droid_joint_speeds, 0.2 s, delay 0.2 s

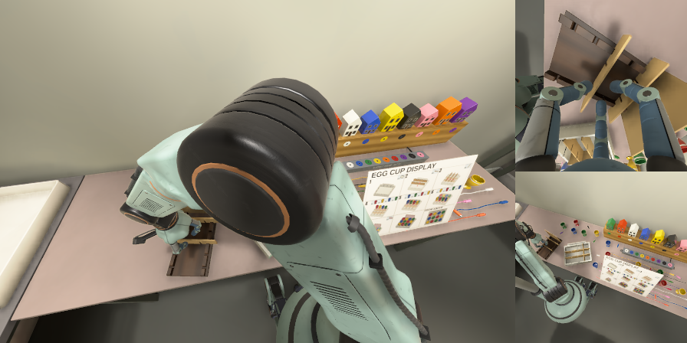R joints -56 28 106 -12 42 75, 257 400 93, 0 0 -100, 98 -20 1, 31, tips 0 -23 147, 20 12 147, -20 12 146. Torso joints 246. Base. Camera 47 196 685, 59 -11 -80, -18 -98 0

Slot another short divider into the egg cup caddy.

[0.02, 0.10, 0.02, -0.03, -0.12, 0.02, 0.91, 0.000, 0.022, 0.000, -0.018, -0.010, 0.001, 0.018, -0.012, -0.001, 0.000, 0.000, 0.000, 0.00]
